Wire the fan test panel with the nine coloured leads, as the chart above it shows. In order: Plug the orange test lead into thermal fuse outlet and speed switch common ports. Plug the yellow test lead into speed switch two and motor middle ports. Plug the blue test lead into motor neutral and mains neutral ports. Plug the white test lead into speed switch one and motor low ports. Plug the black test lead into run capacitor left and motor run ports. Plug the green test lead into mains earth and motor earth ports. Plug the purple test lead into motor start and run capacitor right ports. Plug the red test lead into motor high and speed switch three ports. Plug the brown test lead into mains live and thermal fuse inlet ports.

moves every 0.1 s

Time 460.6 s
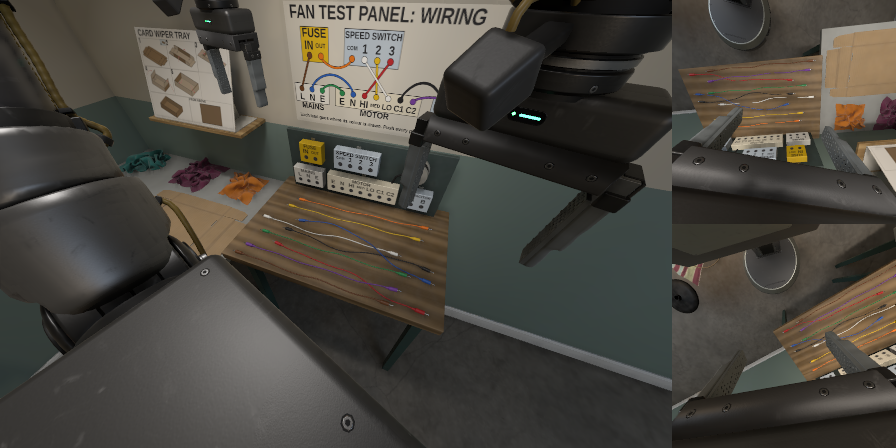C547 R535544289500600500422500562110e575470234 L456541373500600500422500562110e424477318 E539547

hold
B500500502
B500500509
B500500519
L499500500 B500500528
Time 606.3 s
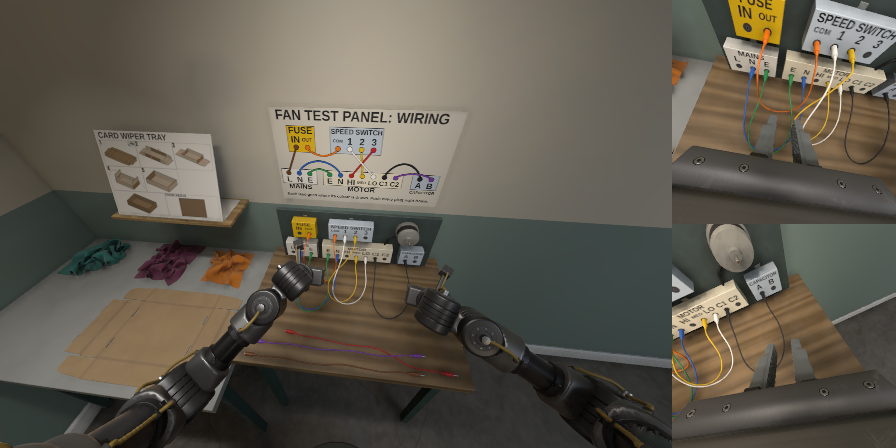C540 R569651348523571567594500467021e620628272 L483651368511571570599500484021e425639279 E500540

B439502475
B443501479
B451501482
L499501501 B461501484
B475501489
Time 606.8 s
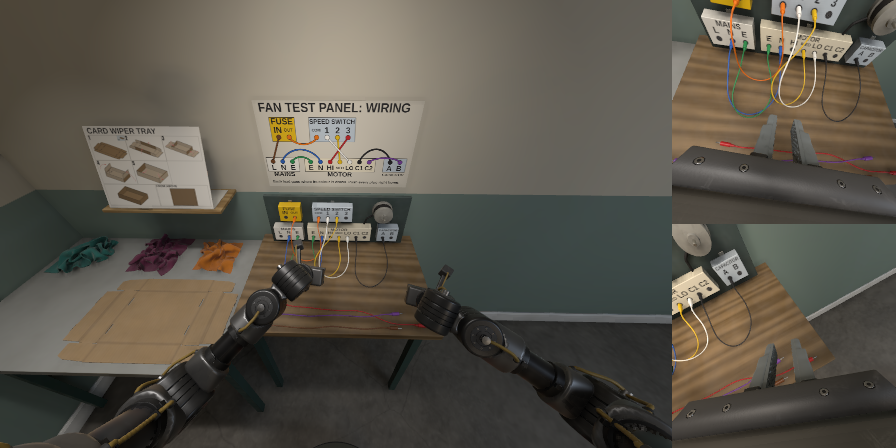C540 R569651349523571567594500467021e621628273 L483651369511571570599500484021e426640280 E500540

B489500497
hold
hold
hold
hold
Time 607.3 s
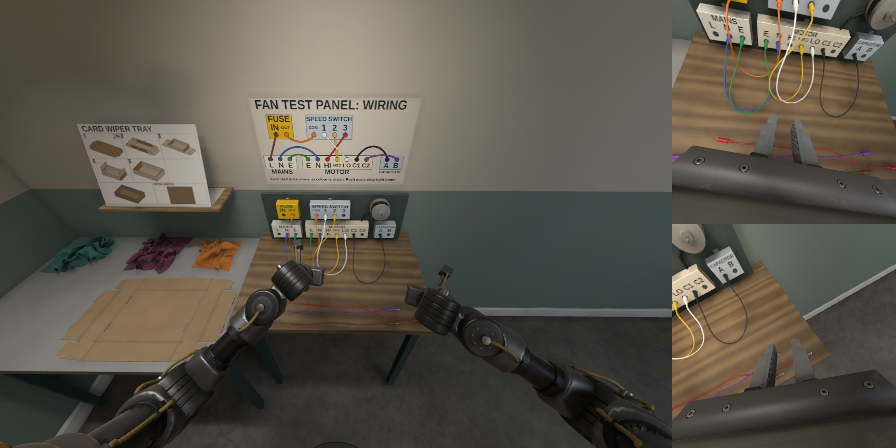C540 R569652348523571566594500467021e621628270 L483652368511571569599500484021e426639277 E500540

hold
L500499499
hold
hold
hold
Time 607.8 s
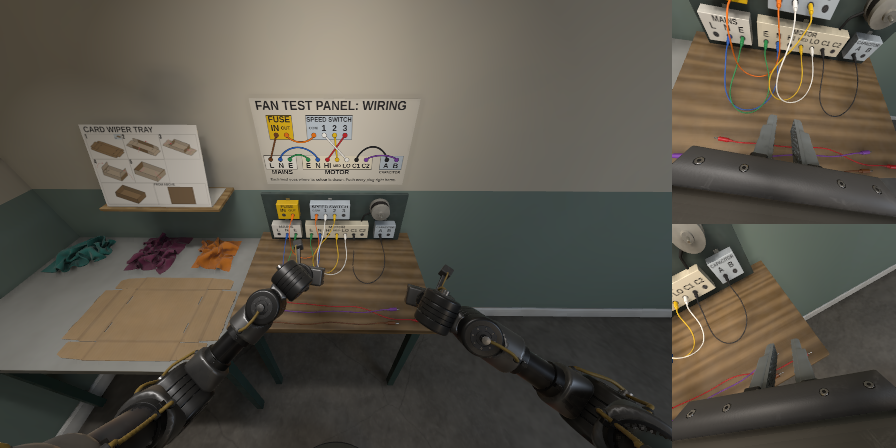C540 R569651348523571566594500467021e621628271 L483651368511571570599500484021e426639278 E500540

hold
R496506502500504500500 L493502498500496500500
R492514507500510500503 L484507497500491500500
R487522512500515500500 L474512497500486500500
R483526514500518500504 L466515496500483500503
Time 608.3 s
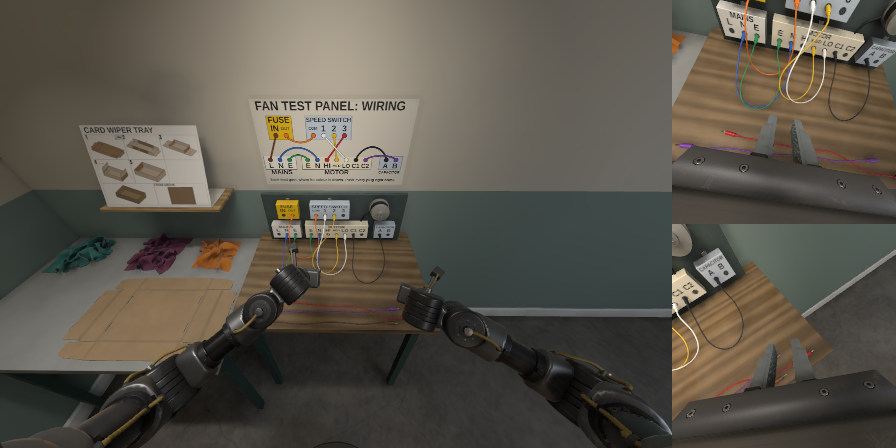C540 R566657351532571563589500455024e616626280 L477654367502571571600500496021e416635282 E500540

R482528514500519500500 L463516495500481500500
R483527512500519500500 L463515493500481500500
R486527510500519500500 L464514493500481500500
R488527509500520500500 L465515493500480500500
R489526508500520500503 L465515493499480500500
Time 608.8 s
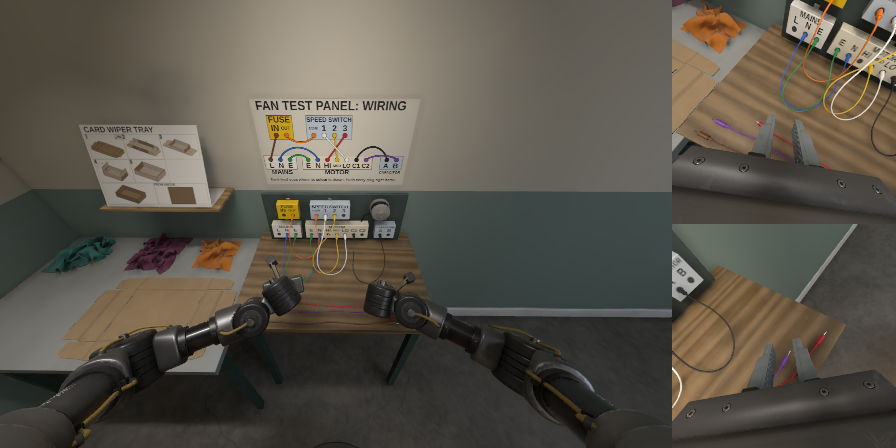C540 R558672358552570548568500426025e596628292 L458662364478570568595500531024e402624290 E500540

R491525507500520501500 L464516493499480500500
R494523504500519501500 L465515493500481500503
R496523501500519500500 L465515493500481500500
R499522499500519500500 L467515493500481500500
R500521499500518500500 L469515494500481500500
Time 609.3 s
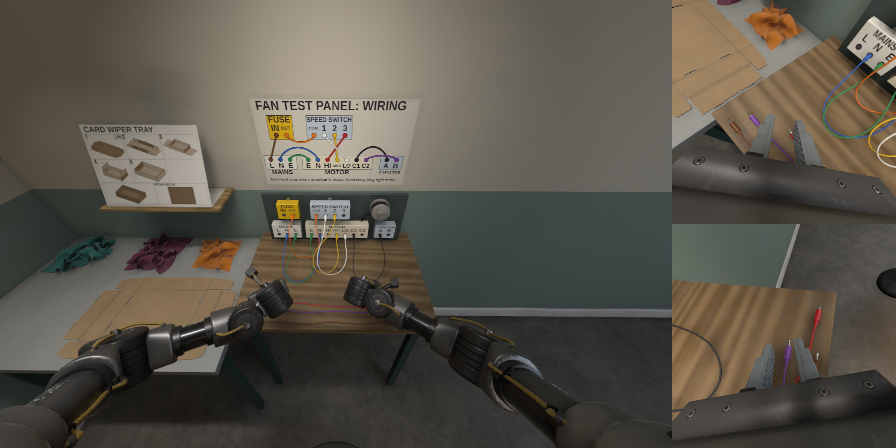C540 R555685359566571526536500407028e577629296 L439671360456571555578499563027e399622290 E500540

R500517499500515500500 L474515495500481500500
R500512499500512500500 L478515495499480500500
R500506499 L484515496499480501500
R500502500 L488514497500481501500
R500500500500500501500 L492514497500481500500
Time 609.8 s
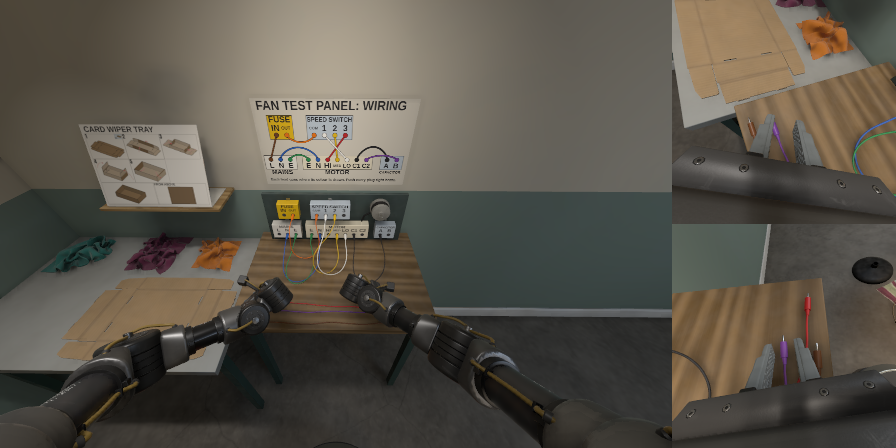C540 R555691359570570514520499402028e568628297 L428679358439571536550500586027e405625290 E500540

L495514497500481500500
L498515498500481500500
R500500500 L499515499500481500500
L500515499500481500500
L501513499500481500500e536502508
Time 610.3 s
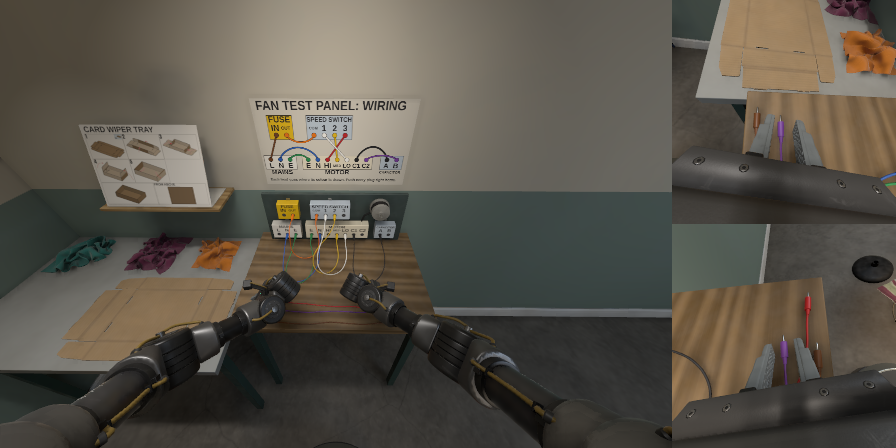C540 R555690359569571513519500402028e568628297 L426687357430571512517500599027e419629292 E500540

L501511498500485500500e531500508
L501508499500489500500e523500505
L500504499
hold
hold
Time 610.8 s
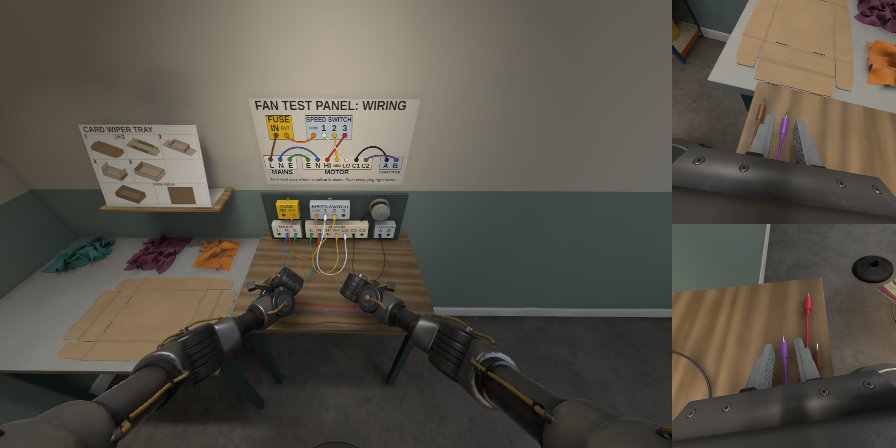C540 R555690359569571513519500402028e568628297 L426691356429571499500500600027e429629295 E500540

hold
R501504502501500500495 L499504501500500500496
R502508503501501500491 L498508503500500500491
R502512504 L498512503500501500500
R502513503 L499513502
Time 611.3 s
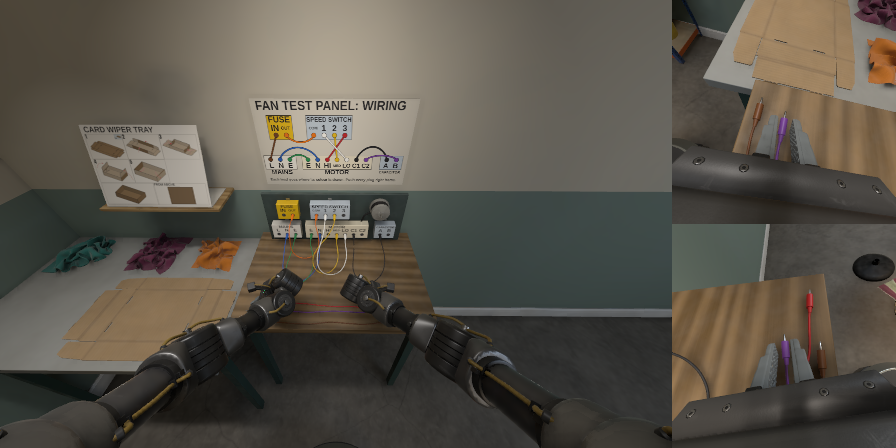C540 R556694360569571513518500402019e565628298 L425694357429571500500500600018e431629294 E500540

R501511502 L499512501
R500508500 L500508501
R500506500 L501505500
R500505500 L500504500
R500503500 L500503500
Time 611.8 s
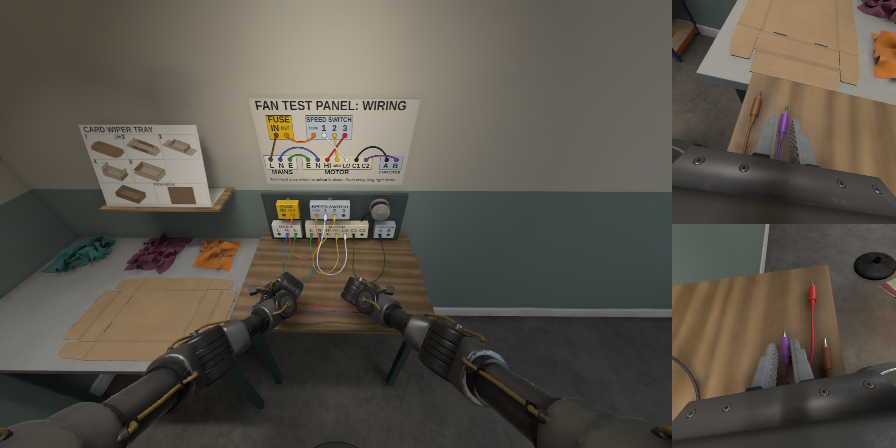C540 R556698361569571513519500402019e562627298 L425698357429571500500500600018e435630294 E500540

hold
hold
R500500500500500500481 L500501500501500500482
hold
L500501500500500500500
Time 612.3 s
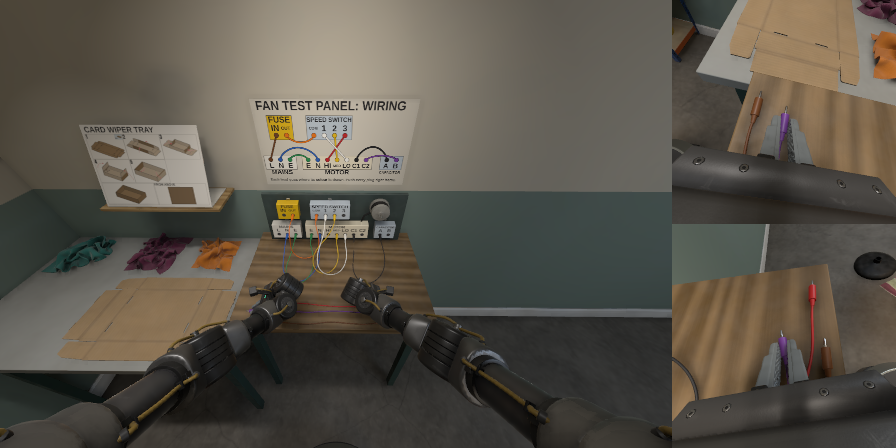C540 R556698361569571513519501402011e562628298 L425698357429571501500500600011e435630294 E500540

hold
hold
hold
hold
R498491499 L502491500500501500500
R496482498500498500500 L503482499500503500500
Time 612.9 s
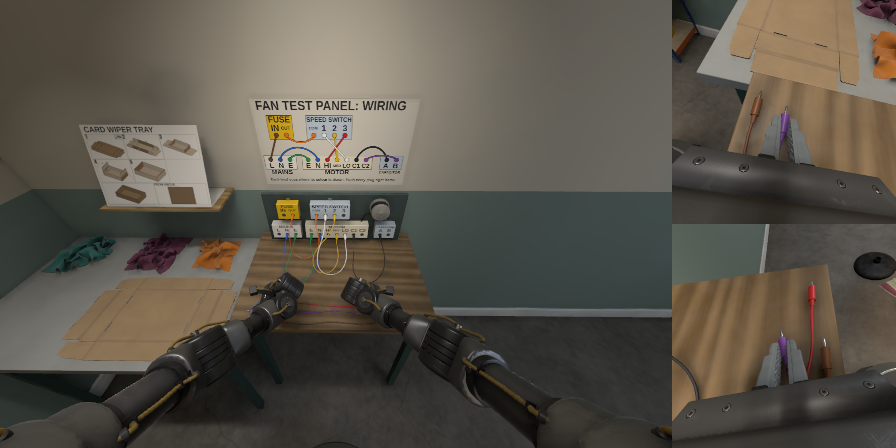C540 R556697360569571513519500402010e563628298 L426697357429571501501500600010e434630294 E500540

R496479499500494500500 L503479500500510500500
R495480501500490499500 L504480502500516500500
R496481502500488499500 L505482503500519500500
R496482502500487500500 L505483504500519500500
R498483502499486500500 L506483504500519500500
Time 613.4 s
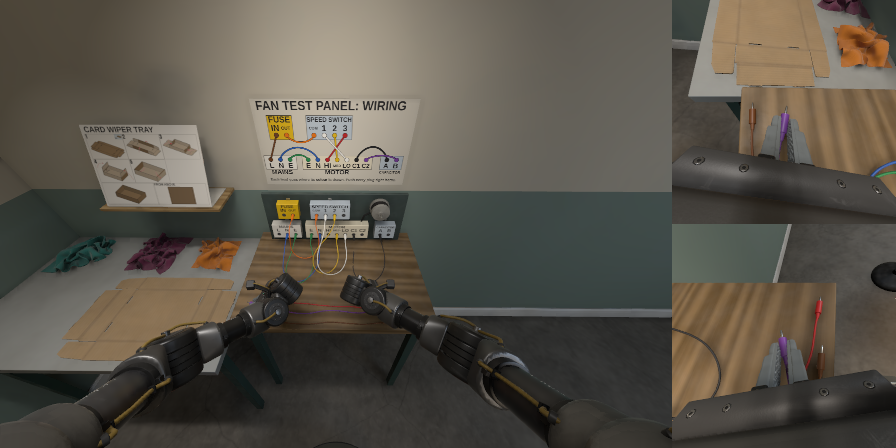C540 R553686361566571526536501407010e574629297 L428687359432571520528500596010e418628292 E500540

R499482503499486500500 L509481504500520500500
R501480503500485500500 L513480504500520500500
R502478502500484500500 L516478504500520500500
R504477502500483500500 L518477504499519500500
R506476503500482500500 L521476504499519500500
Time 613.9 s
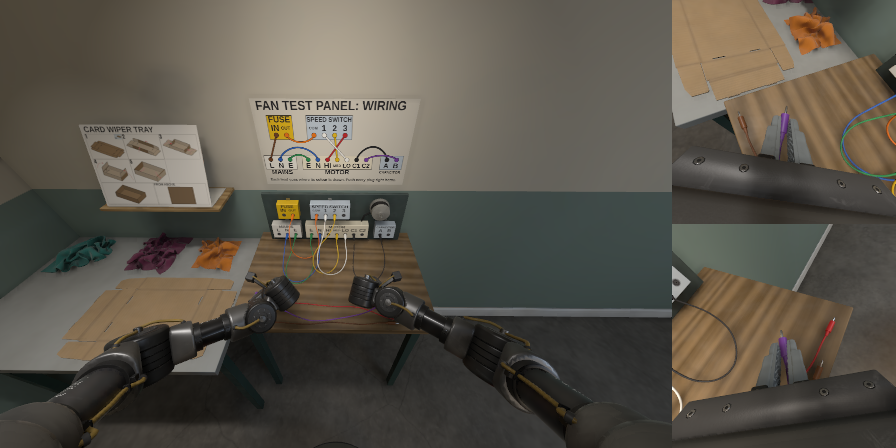C540 R554675362556571544562500421010e587628295 L436675361444571543561500579010e406624292 E500540

R507476502500482500500 L525476504500519500500
R508475502500481500500 L528475504500519500500e494491506
R506475502500480500500 L531475503500519500500e498493506
R504477503500481500500 L533477503500518499500e503497505
R502480503500481500500 L538480503500516499500e509499506
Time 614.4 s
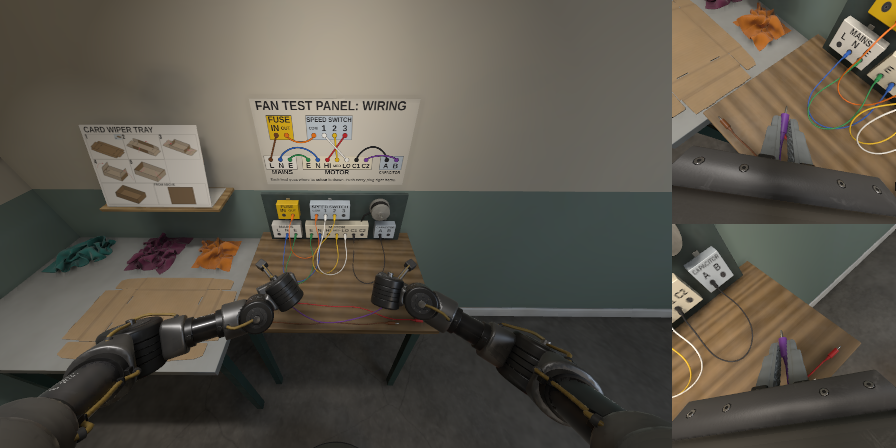C540 R557662364537571560585500448010e602627290 L451662363462571560585500553010e404620295 E500540

R499482504501480500500 L542484502500514500500e516501508
R494486505501480500500 L548487501500513500500
R492489506500481500500 L553490501500511500500
R490490506500481500500 L556491501501510500500
R488490506500480500500 L557492500500510500500
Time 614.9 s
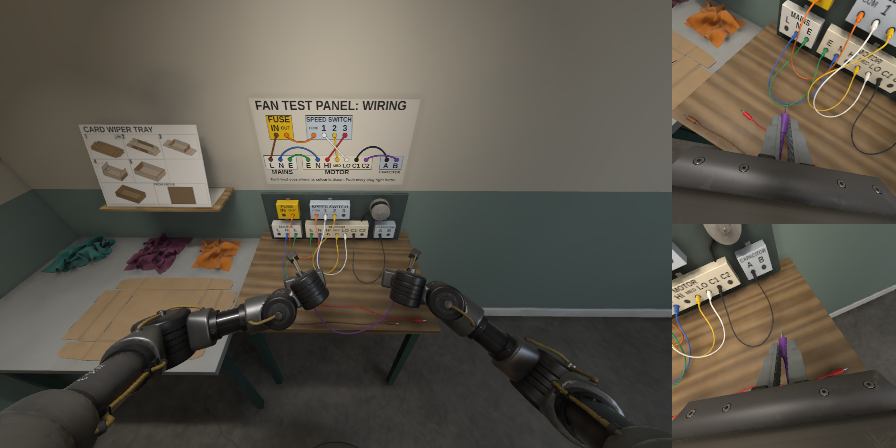C540 R553655366513571569598500481010e606630282 L477656364477571567594500533010e418621300 E500540

R487490505500480500500e478523477 L557492500500511499500
R488490505501481500500e465526477 L554492500500510499500
R490491504501483500500e461521484 L547492499500509500500
R494493504501487500500e463514492 L538494499500507500500
R497497502500493500500e477507497 L522497501
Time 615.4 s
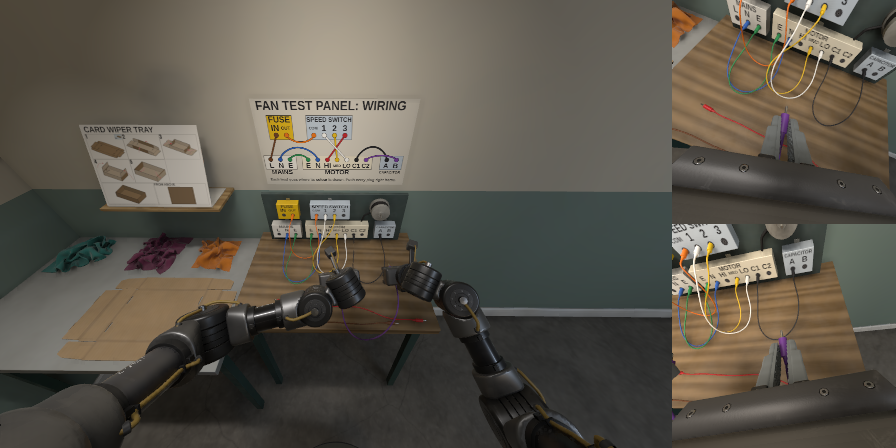C540 R548650369490570570599500514010e588642273 L503652364488571569599500517010e437621303 E500540

hold
hold
R499499500 L499499499
hold
hold
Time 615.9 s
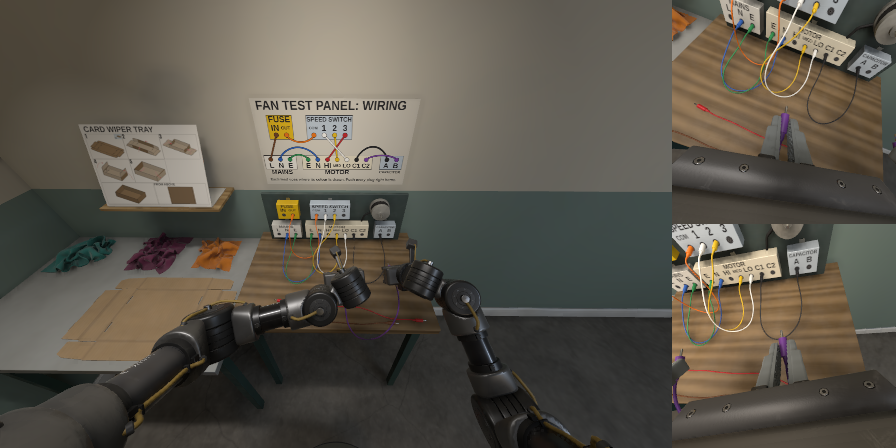C540 R548650369489570570599500516010e586642273 L505651364489571570599500516010e438621303 E500540

hold
B503500499
B513500494
B527500488
B540499483
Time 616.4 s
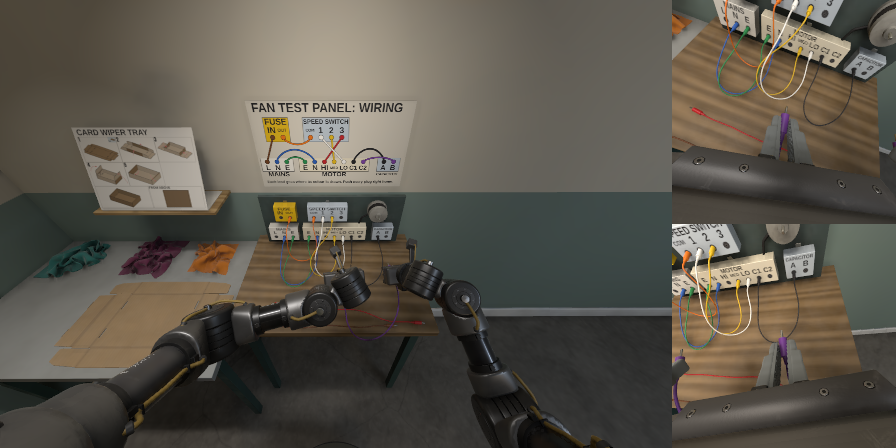C540 R548649370489570571599500516010e587642275 L506651365489570570599499516010e439621306 E500540

B550499479
R502503505 B557499477
R501501501 L501501501 B561499475
L501500499500501500500 B561499473
B558499474
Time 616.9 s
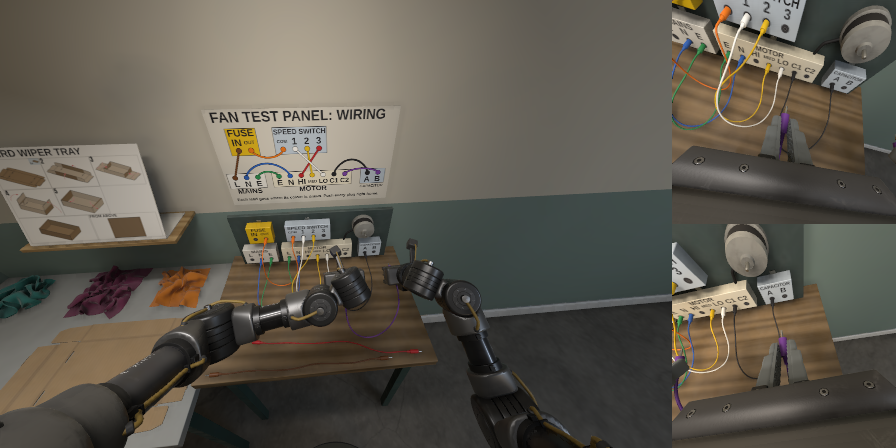C540 R548650368489571570599500516010e586642272 L506652364489571570599500516010e439621303 E500540

B551499477
L500499499 B539499483
L499498497 B527500489
B513500495
R498496495
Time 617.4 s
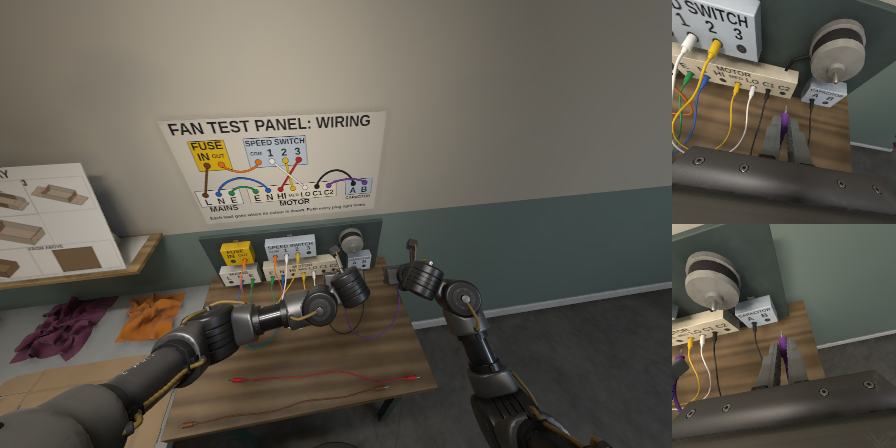C540 R548651368489571570599500516010e586642271 L505652364489571569599500515010e438621301 E500540

hold
hold
hold
hold
hold
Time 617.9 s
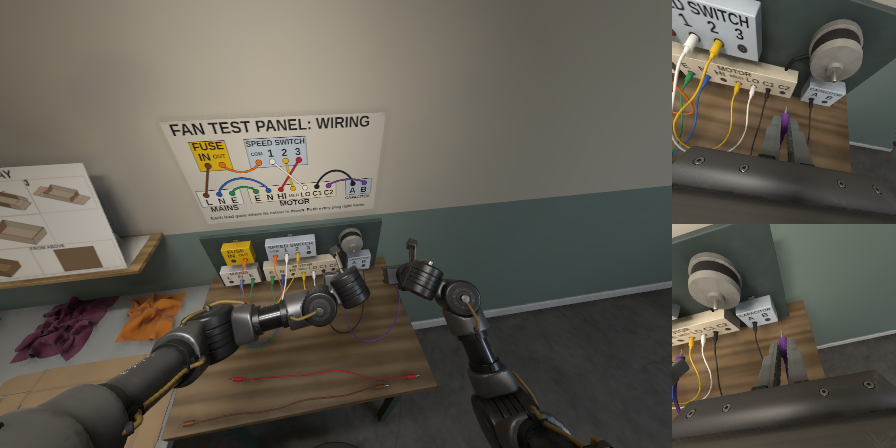C540 R548650369489570570599500516010e586642273 L505652364489571570599500515010e438622303 E500540

hold
hold
hold
hold
hold
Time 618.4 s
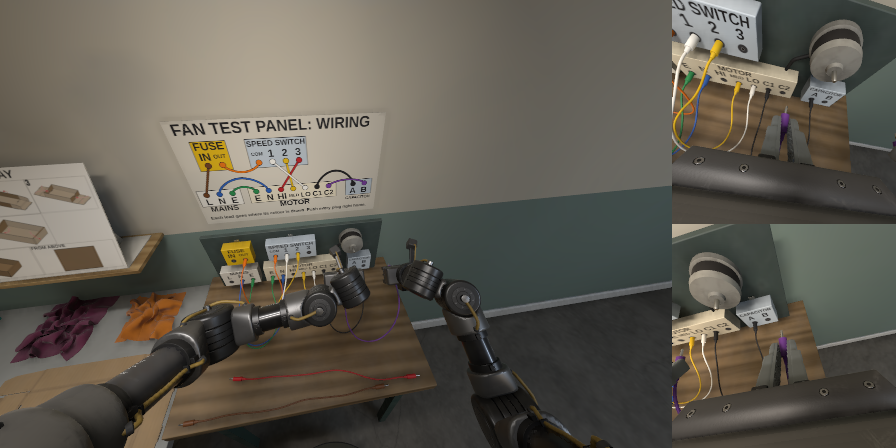C540 R548650369489570570599500516010e586642273 L505652364489571570599500515010e438622303 E500540

hold
hold
hold
hold
hold
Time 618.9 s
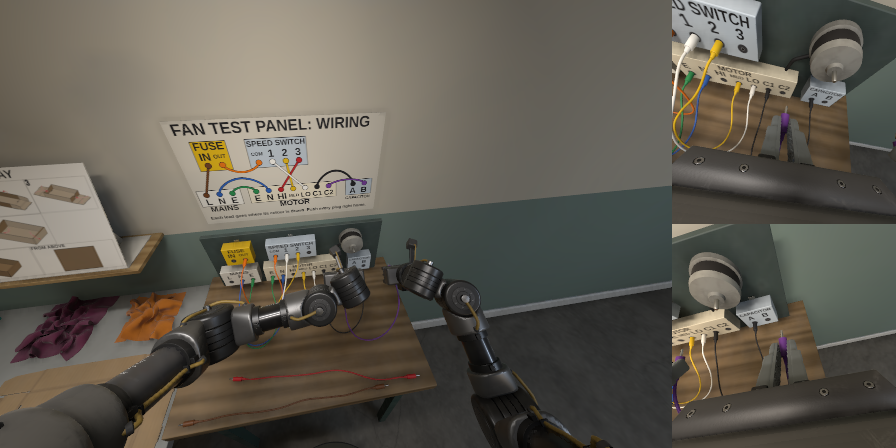C540 R548650369489570570599500516010e586642273 L505652364489571570599500515010e438622303 E500540

hold
hold
hold
hold
R500500501 L497505510
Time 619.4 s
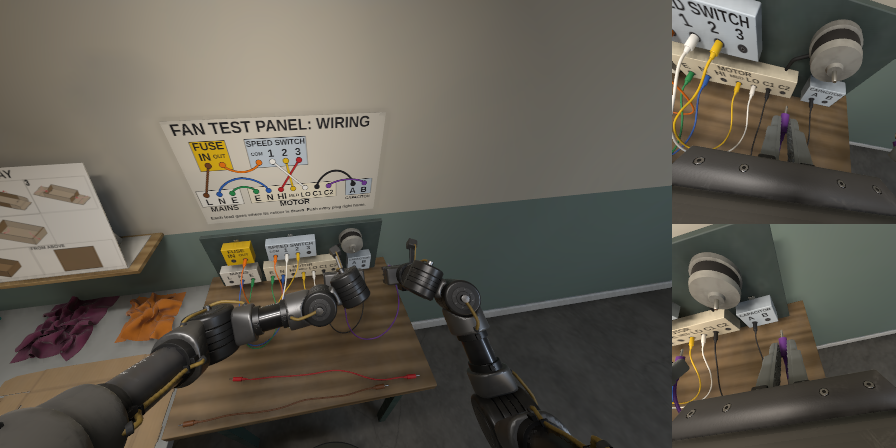C540 R548650369489570570599500516010e586642273 L505652364489571570599500515010e438622303 E500540

R499500503 L494512521500499500500
R499500505 L494527527
R499500505 L495541528
R498500505 L496548527
R498500505500499500500 L496548524
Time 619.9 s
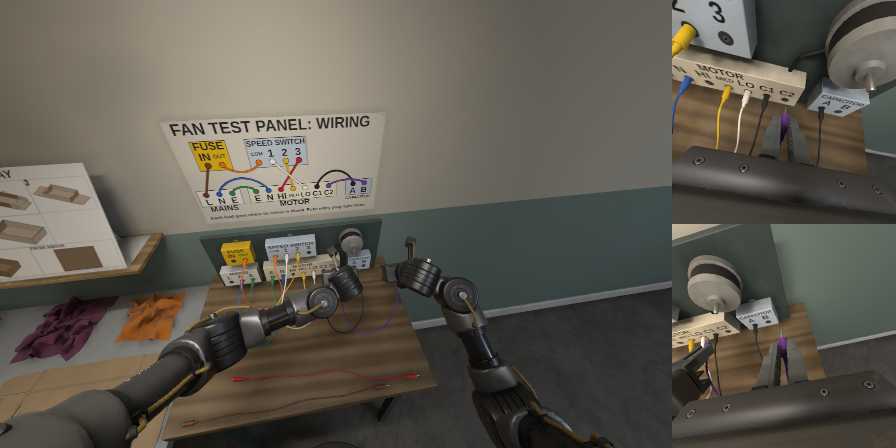C540 R547650371489571570599500516010e587641275 L502668377488571569599500517010e443625300 E500540

R499500506 L497543519
R498499506 L498536515
R498499504 L500521510
R499500502 L499507505
R500500501 L500500502
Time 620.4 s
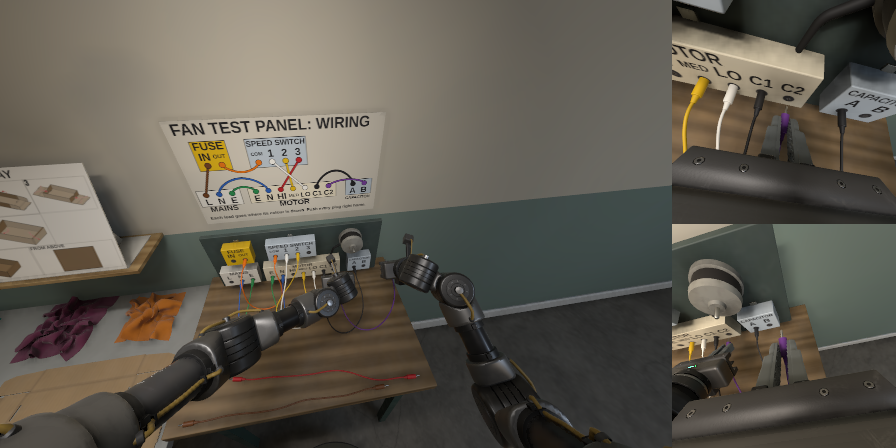C540 R546650373488571570599500516010e588640277 L501683385489571569599500516010e449625298 E500540

hold
hold
hold
L499500503
L499500506
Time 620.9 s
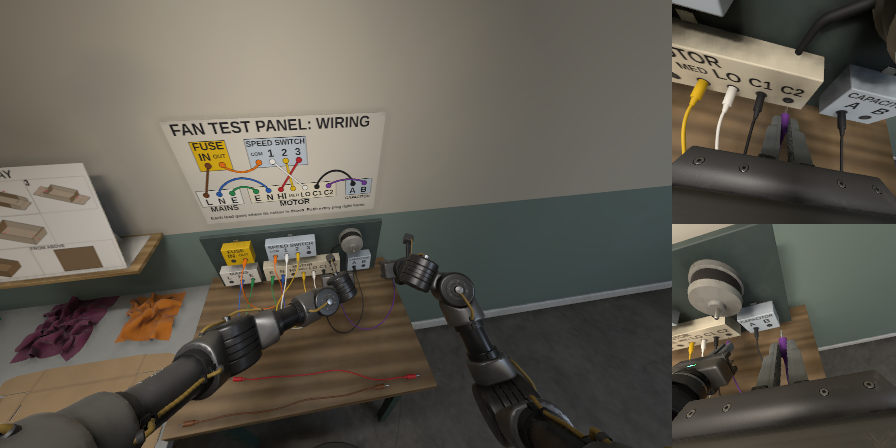C540 R546650374488571570599500516010e588640277 L501683386489571570599500516010e450625299 E500540

L499499507
L499499506
L499500506
L500500506
L499500504
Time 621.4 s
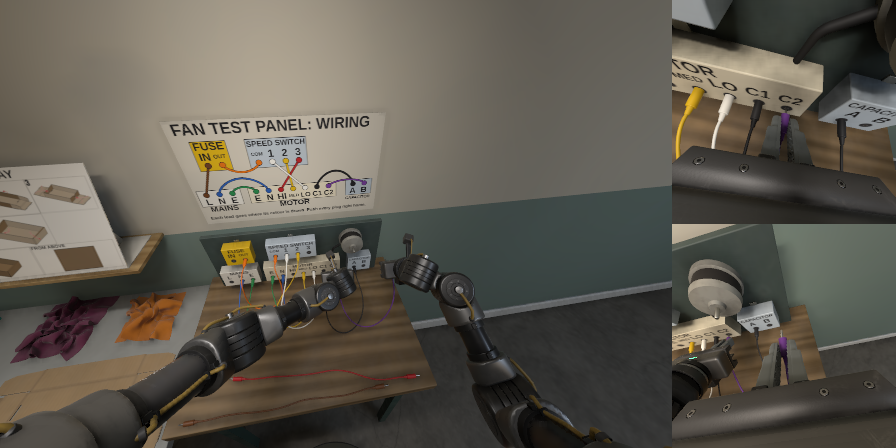C540 R546650374488570570599500516010e588640277 L501683389489571569599500516010e452623300 E500540

L499500503
hold
R499500501
L499500503
L499500506
L498500510
L498500512
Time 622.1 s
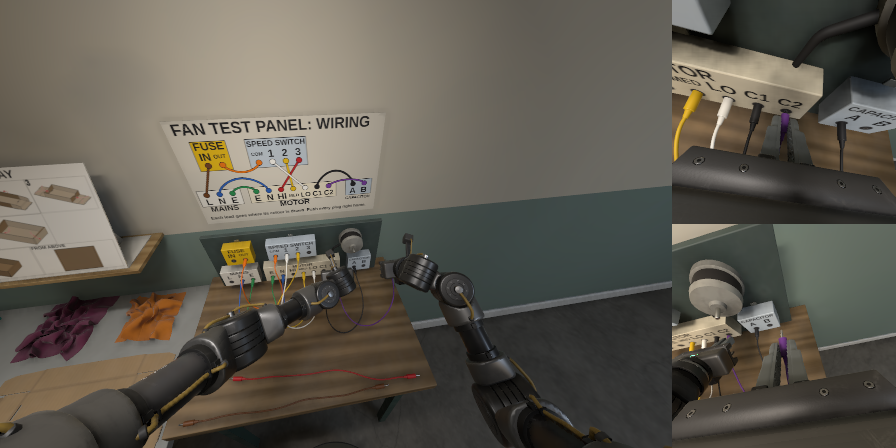C540 R546650374488570570599500516010e588640278 L500683390489571569599500516010e453623301 E500540

L497500514
L498500513
L498500509
R500502503499500500500 L499500506
L499500502e499503497
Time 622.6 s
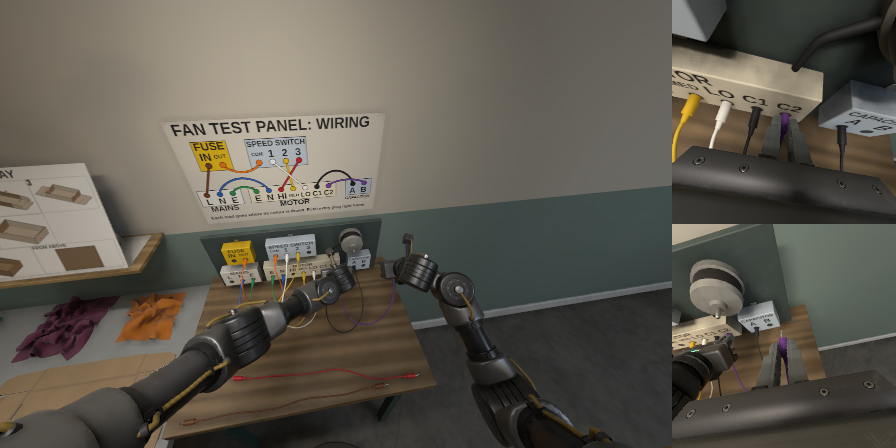C540 R546650374488570570599500516010e587640278 L500683392489572568599500516010e454622302 E500540

L500500500e499504496
L500500498
R500499499
L500499498
hold
